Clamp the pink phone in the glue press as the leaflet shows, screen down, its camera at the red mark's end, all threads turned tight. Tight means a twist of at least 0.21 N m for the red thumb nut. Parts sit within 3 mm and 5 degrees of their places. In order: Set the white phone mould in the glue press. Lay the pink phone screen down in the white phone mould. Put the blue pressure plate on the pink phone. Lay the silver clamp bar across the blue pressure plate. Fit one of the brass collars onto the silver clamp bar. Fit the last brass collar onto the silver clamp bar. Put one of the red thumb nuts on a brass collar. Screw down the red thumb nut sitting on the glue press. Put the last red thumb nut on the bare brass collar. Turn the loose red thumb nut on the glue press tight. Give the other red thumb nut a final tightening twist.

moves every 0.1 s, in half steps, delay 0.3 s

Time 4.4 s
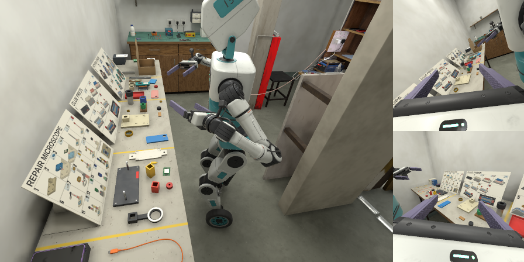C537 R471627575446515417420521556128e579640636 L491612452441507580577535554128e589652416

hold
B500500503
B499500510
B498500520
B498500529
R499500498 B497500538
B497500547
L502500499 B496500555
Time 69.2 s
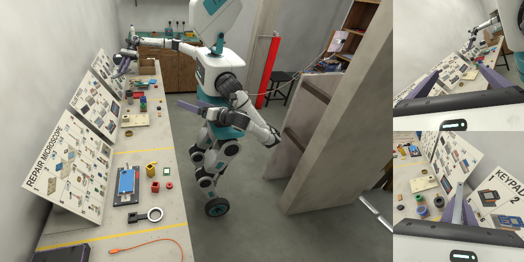C537 R375637590473563427406500535023e468600648 L500612456420507560558535574128e603652450

R501500502500500500500 B485499532
R499500503 B493500517
R497502503 L496500501 B499500507
R499500503 B501500511
L498500501 B500500522
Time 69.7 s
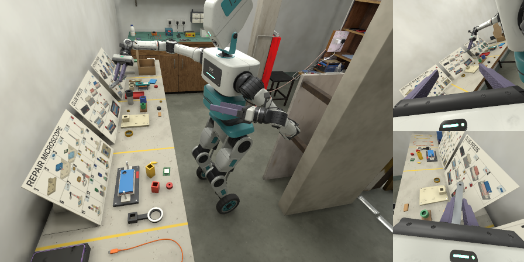C537 R380637559487563423401500516023e459600634 L529612452410507543542535584128e631652467

R501498497 L502500499 B500500535
B500500546
B500500555
R501500497 B499500562
B499500568
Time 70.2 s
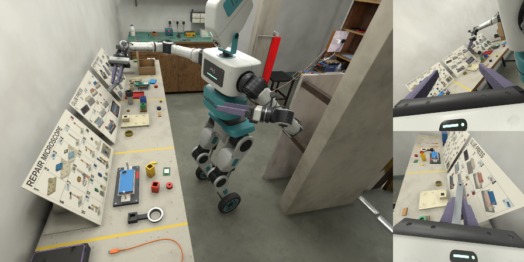C537 R379637546493563423400500509023e453600627 L535612451407507536536535587128e636652473

L502500499 B500500572
B500500575
L500500500 B500500575
R500498500 B500500573
R500498500 B500500570
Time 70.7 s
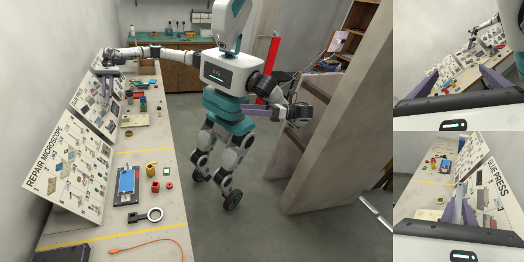C537 R383637502512563423401500484023e435600598 L558612447401507512514535593128e650652494

B500500565
B500500557
B500500548
R499498503 B500500538
L498500501 B500500527
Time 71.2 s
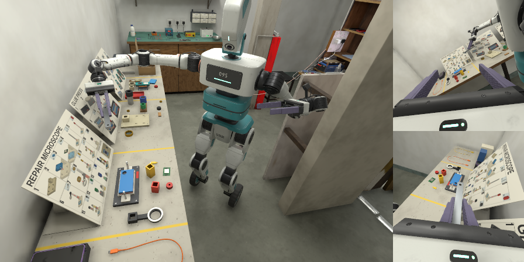C537 R400638454533563430410500457023e423600561 L583612451401507484488535593128e659652521

R499500503 B500500515
R497500503 L498500501
hold
hold
hold
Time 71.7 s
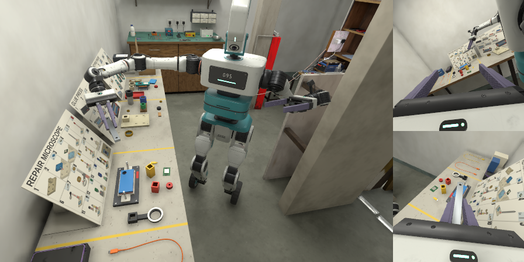C537 R413637434542563435416500446023e422600543 L595612454404507471475535591128e661652534

R507504489500502500500
R513510475500506500500
R522520453500512500500
R532528437500516500500
R536536429500518500500
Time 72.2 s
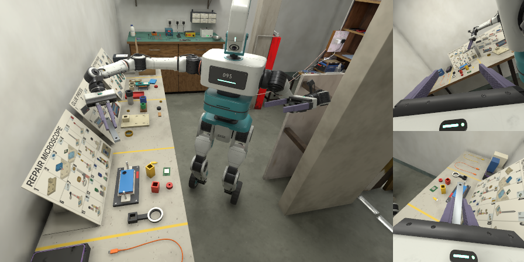C537 R413638434541563434415500447023e422600544 L594612455404507472476535591128e661652534

R536540425498518501500
R536542425498518501500
R535544427500518500500
R536544429500518500500
R534546430498518501500
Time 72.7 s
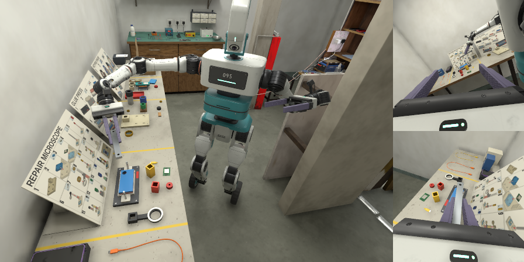C537 R421646417532563429409500459023e423602536 L594612455404507472476535591128e661652534

R531546439498516501500
R524542452500514500500
R512532473500510500500e512502471
R503522491e505502490
R497510499e502500499
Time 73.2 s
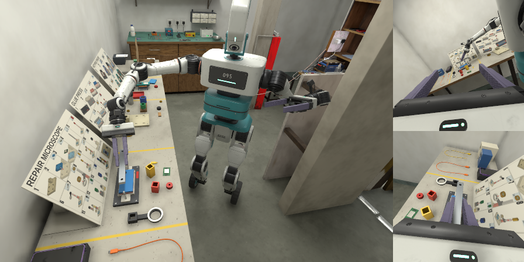C537 R431659397520563425403500474023e427605522 L594612454404507472476535591128e661652534

R500504500
hold
hold
hold
hold
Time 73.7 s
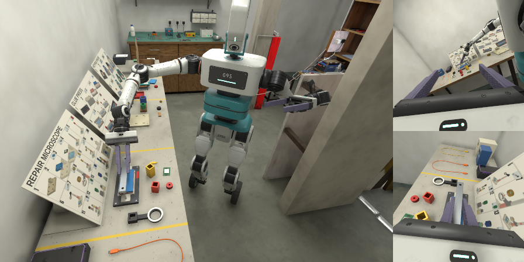C537 R433665394517563424402500479023e429606518 L594612455404507472476535591128e661652534

hold
R499506503
R499514504502500499500
R501514502
R502510499
R500506500
R500504500
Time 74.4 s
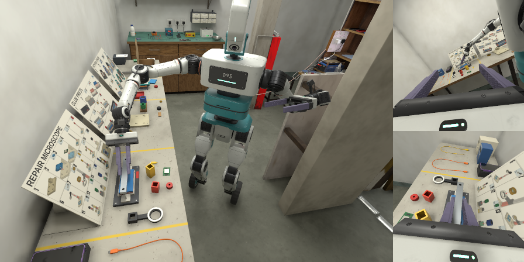C537 R433667394517563425402500479023e429607518 L594612454404507472476535591128e661652534

hold
hold
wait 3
R500508500
R501516502
R501522502
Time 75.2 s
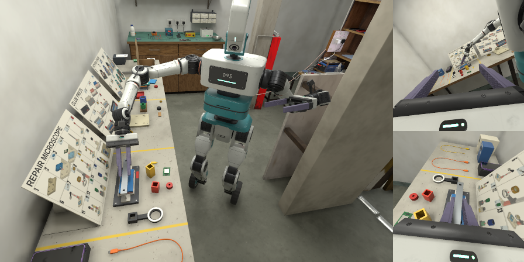C537 R433669394517563425402500479023e429607518 L594612454404507472476535591128e661652534

R500524500
R500520500
R500512500
hold
hold
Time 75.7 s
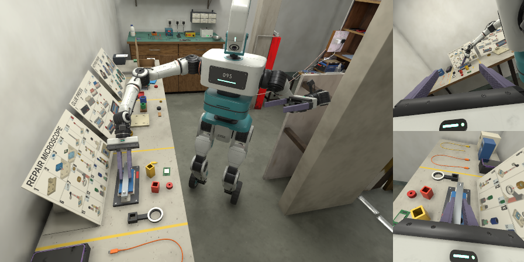C537 R433674394517563425402500479023e430610517 L594612454404507472476535591128e661652534

hold
R500500500500500500516
hold
hold
hold
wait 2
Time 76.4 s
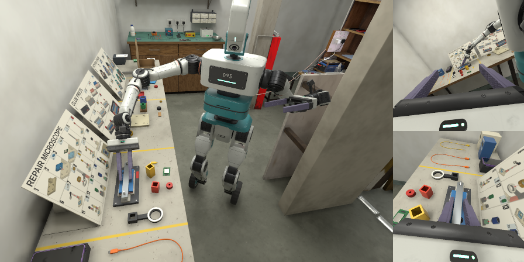C537 R433675394517563424402500479039e430611517 L594612455404507472476535591128e661652534

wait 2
R500484500
R503466503
R515444514500494500500
R532428527501486502500
R549420539500480500500
R559422546500476500500
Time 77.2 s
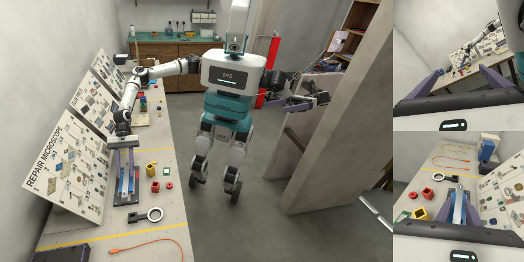C537 R434670395517563425402500478039e430609518 L594612454404507472476534591128e661652534

R563426551500474500500
R564430553502474499500
R560436548502476499500
R552446542499478498500
R537464530499484498500
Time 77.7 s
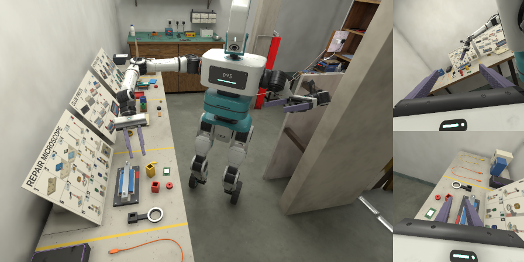C537 R448648407531564429409499459039e425600528 L594612455404507472476535591128e661652534

R523480518502490499500
R513490506
hold
hold
hold
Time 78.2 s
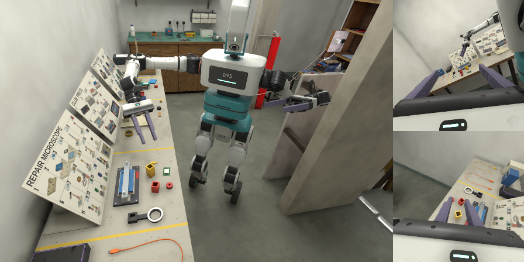C537 R458638416541564435416500446039e423596534 L594612455404507472476535591128e661652534

B500500498
B500500491
B500500481
B500500471
R497500503 L498500501 B500500462
B500500454
